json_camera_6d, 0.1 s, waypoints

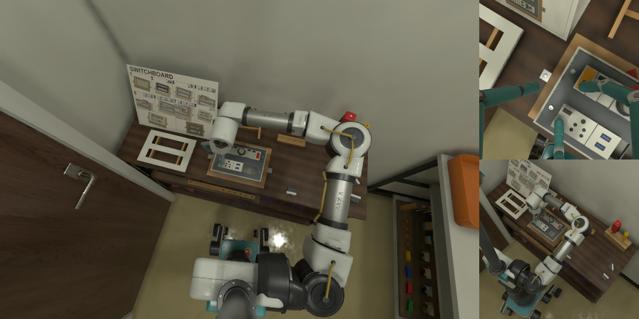R -97 -29 927, -16 19 97, 95 28 11, 63, tips 0 -38 199, 33 19 200, -33 19 200. Base. Camera 954, 0 -36 -93
{"arm": {"position": [-0.097, -0.029, 0.927], "rotation": [0.247, -0.943, 0.224, 0.955, 0.276, 0.109], "gripper": 0.063, "thumb": [0.000, -0.038, 0.199], "index": [0.033, 0.019, 0.200], "middle": [-0.033, 0.019, 0.200]}, "base": [0.000, 0.000, 0.000]}

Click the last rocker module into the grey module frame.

{"arm": {"position": [-0.096, -0.021, 0.953], "rotation": [0.239, -0.950, 0.200, 0.970, 0.244, -0.002], "gripper": 0.064, "thumb": [0.000, -0.038, 0.199], "index": [0.033, 0.019, 0.200], "middle": [-0.033, 0.019, 0.200]}, "base": [0.000, 0.000, 0.001]}
